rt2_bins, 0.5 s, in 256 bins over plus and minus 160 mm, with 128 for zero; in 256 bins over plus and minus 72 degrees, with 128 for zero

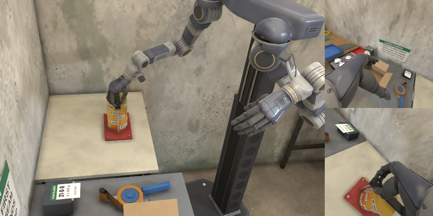R 482 -240 211, 0 0 -100, 100 0 0, 21, tips 12 29 124, 25 65 125, 5 65 125, -10 43 56, -22 42 51. L 278 393 552, 49 -50 -71, -78 -62 -11, 96, tips 15 12 123, 21 -106 124, 4 -106 125, -13 -107 122, -28 -104 102. Base. Camera 828 1007 1132, -34 -73 -59, -92 38 7

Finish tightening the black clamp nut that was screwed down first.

0 128 128 128 128 128 107 240 129 128 128 128 128 128 128 128 128 128 128 128 128 128 128 128 128 128 128 128 128 0 128 128 128 128 128 128 128 128 128 128 128 128 128 128 128 128 128 128
